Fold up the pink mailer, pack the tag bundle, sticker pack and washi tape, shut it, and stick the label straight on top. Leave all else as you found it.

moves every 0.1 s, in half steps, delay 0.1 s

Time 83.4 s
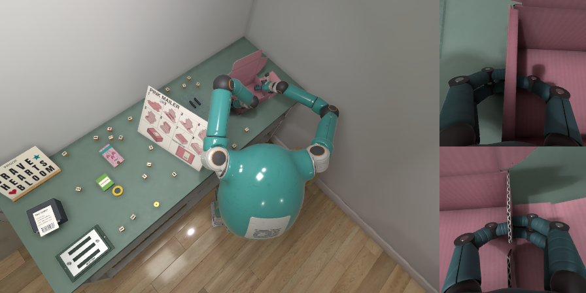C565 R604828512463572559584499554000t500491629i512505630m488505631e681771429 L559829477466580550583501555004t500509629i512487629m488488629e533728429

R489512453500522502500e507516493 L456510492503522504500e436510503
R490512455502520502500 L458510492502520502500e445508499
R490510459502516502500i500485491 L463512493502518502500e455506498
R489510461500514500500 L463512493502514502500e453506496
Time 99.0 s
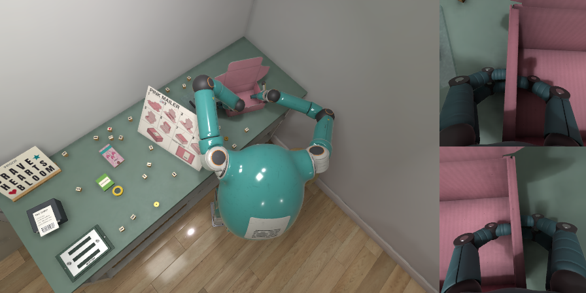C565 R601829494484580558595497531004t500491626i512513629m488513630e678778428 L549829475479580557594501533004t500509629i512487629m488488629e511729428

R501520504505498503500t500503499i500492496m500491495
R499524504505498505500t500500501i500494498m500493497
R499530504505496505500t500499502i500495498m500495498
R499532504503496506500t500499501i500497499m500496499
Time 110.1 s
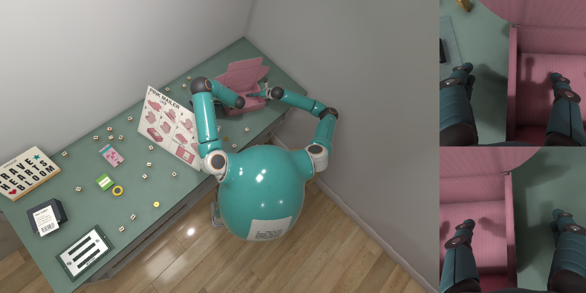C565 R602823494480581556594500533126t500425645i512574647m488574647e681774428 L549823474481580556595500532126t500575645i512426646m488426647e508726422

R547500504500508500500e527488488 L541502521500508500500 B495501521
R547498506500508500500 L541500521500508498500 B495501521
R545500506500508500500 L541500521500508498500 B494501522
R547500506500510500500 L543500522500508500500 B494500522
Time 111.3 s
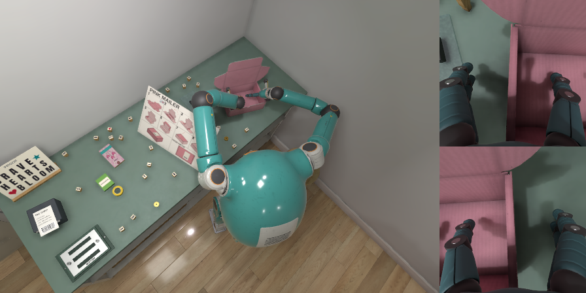C565 R602824494480580556594501533126t500425645i512574647m488574647e682770429 L549823474480580556594500533126t500575645i512426646m488426647e510731408

R502500500 L502500500
hold
hold
hold
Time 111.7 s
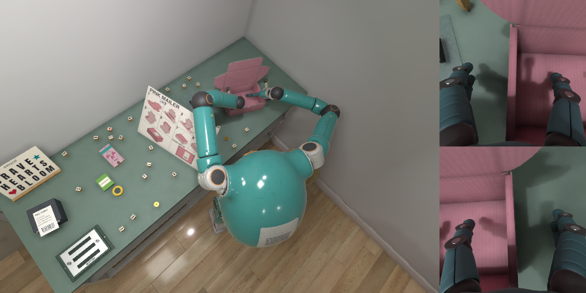C565 R602824494480580556595501533126t500425645i512574647m488574647e682770429 L549823474481580556595500532126t500575645i512426646m488426647e510731408

hold
R503480492 L503478492t500491500i500509500m500509500
R506460483 L507456481t500488500i500512500m500512500
R509442475 L510436472t500489500i500512500m500511500
R510432470500498498500t500505500i500496500m500496500 L508426469498500498500t500492500i500511500m500510500
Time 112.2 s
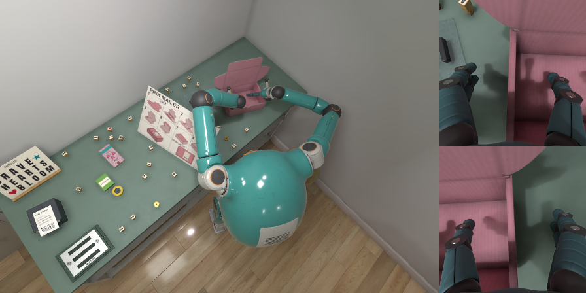C565 R603819492480580556595501533126t500425645i512574647m488574647e683767429 L550818472481580557595500532116t500567646i512434647m488434647e509728406

R515428474497486494500t500513500i500488500m500488500 L496420472489496493500t500493500i500510500m500511500
R520430481494474489500t500512500i500488500m500489500 L481422478480494487500t500494500i500504500e459454467
R530434496492462483500t500510500i500489500m500490500 L463418483475494481500t500494500i500504500m500503500e438460458
R536442509491454479500t500507500i500489500m500490500 L451414485475492477500t500499500e427472456
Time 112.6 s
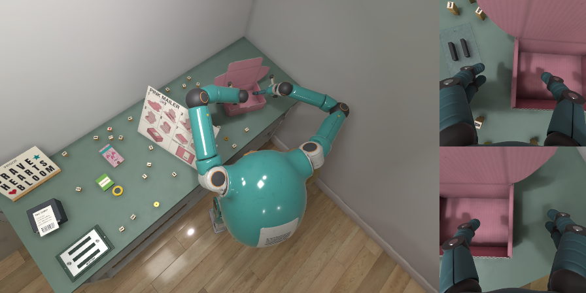C565 R606804486478582553591497542110t500436646i512563647m488564647e688758426 L549801466484585550594497535094t500557646i512446647m488446647e503716400

R538446515491450481500t500505500i500489500m500489500 L443412484474490475500t500492501i500512500m500509500e425486456
R541450519492448483500t500505500i500489500m500490500 L441412484476492473500t500498500i500501500m500502500e431490455
R541458519492446483500t500506500i500489500m500490500 L439416484478492473500t500493500i500505500m500505500
R539456521494446487500t500507500i500489500m500489500 L439412484480490472500t500501499i500496500m500497500
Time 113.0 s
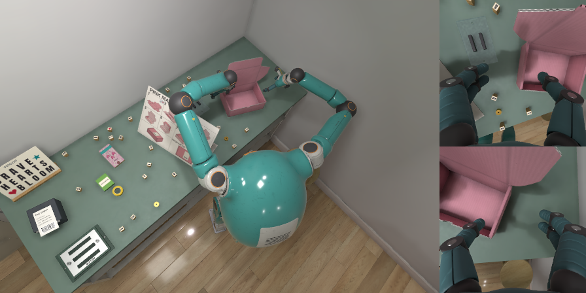C565 R615792488474589538568489572091t500444646i512551647m488552647e691750424 L537782462499595532590487542083t500552647i512453647m488451647e487712390

R539462521494446489500t500508500i500489500m500489500 L437418481480490472500
R538464523495446491500t500508500i500488500m500489500 L434420479482488470500m500497499
R533468522497452492500t500509500i500488500m500488500 L432422477484488470500
R527474518497460494500t500509500i500495500m500489500 L428424476486488470500
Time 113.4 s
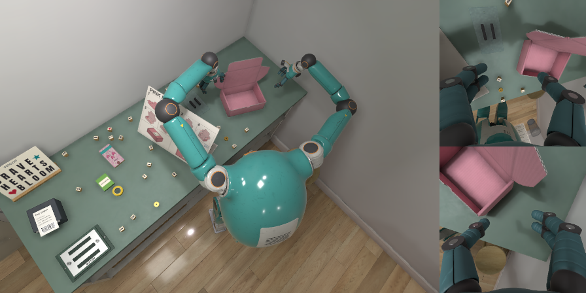C565 R623783493469593522533488594069t500452646i512537647m488539647e689748425 L524763457518596519582475551086t500552646i512449647m488449647e476712381

R516486510499476496500t500509500i500494500m500494500 L425428472488486469500
Rt500511500m500496500 L423436468490484469500e466502460
R502500500500500500500t500502499i500497499m500496499 L418444463492484471500e466502456
Rt500512497i500489497m500489497 L414452459492484473500
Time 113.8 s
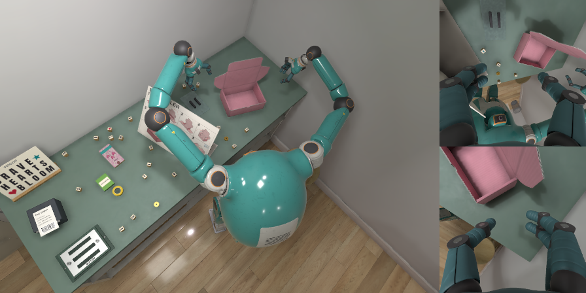C565 R627780495468594515514489598049t500464646i512529647m488530647e686747427 L508747451539591513568462562087t500552646i512449647m488448646e467714372

Rt500503500i500499500m500499500 L411468456494486475500
Rt500512498i500493499m500494499 L409484452497486478500
Rt500500501i500505501m500505501 L406500448498486484500
L410512448499488490500
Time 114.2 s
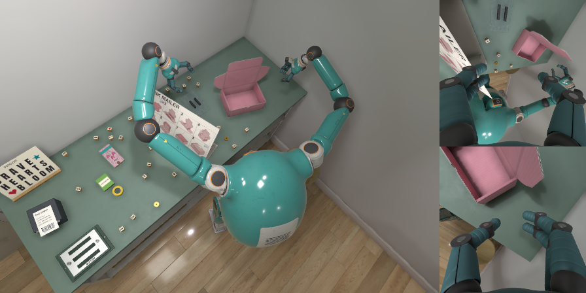C565 R627780495468594515514489598035t500472645i512524646m488524646e686747427 L488739441555582516552452571087t500552646i512449647m488448646e459717361

Ri500505501 L414526449499490496500
L416538449500492502500e476516445
L418546451501494506500
L423550452501494510500
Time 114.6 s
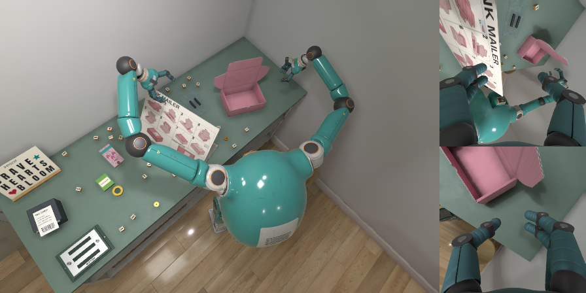C565 R627780495468594515514489598040t500471645i512528647m488528646e686747427 L469745429557580520544450575087t500552646i512449647m488448646e452722349

L425556452500496512500
L429558453500498514500
L431562453498498516500
L431566453499500518500
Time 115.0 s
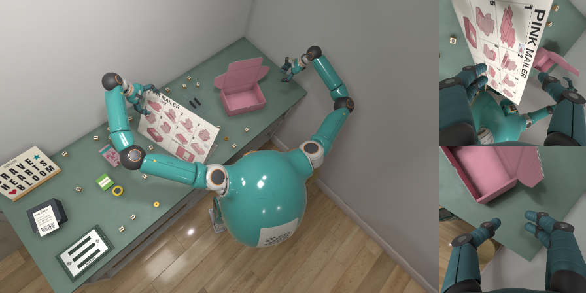C565 R627780495468594515514489598040t500471645i512528647m488528646e686747427 L452757419549584522546453576087t500552646i512449647m488448646e448727338

L435566454499500520500
L435568454499500520500
L437568456497502521500
L437570456497502523500
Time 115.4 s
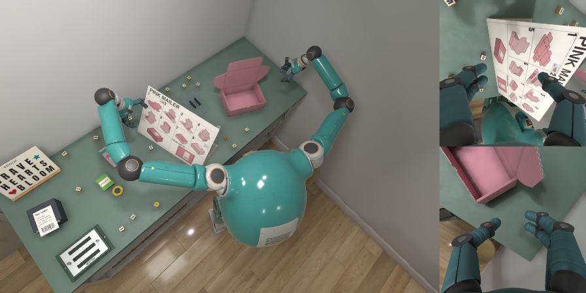C565 R627780495468594515514489598040t500471645i512528647m488528646e686747427 L436772409536591522552461576087t500552646i512449647m488448646e447730329

L439570456497502525500
L441570454497502525500
L443570453495504525500
L443572453495504525500
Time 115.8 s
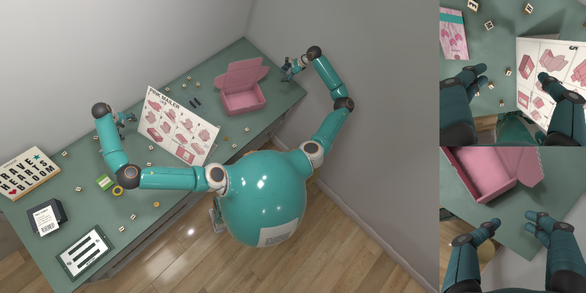C565 R627780495468594515514489598040t500471645i512528647m488528646e686747427 L422788399520596519559472576087t500552646i512449647m488448646e447733322

L445572453495504525500
L447574451493504525500
L448572449493504525500
L452570446493504523500
